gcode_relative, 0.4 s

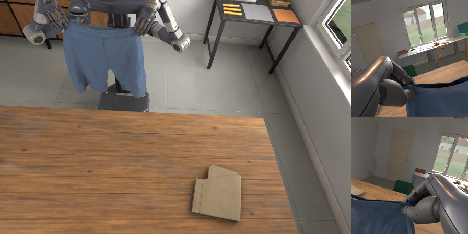R 429 -175 1331, 42 53 -74, 87 0 50, 0, tips 17 39 125, 21 53 126, 4 48 125, -12 47 122, -28 49 109. L 429 169 1332, 44 -47 -76, -87 0 -50, 0, tips 14 -41 125, 22 -53 126, 2 -48 126, -13 -47 122, -28 -49 110. Base. Camera 1475 270 2044, -58 11 -81, 3 99 12

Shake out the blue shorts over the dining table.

G4 P0
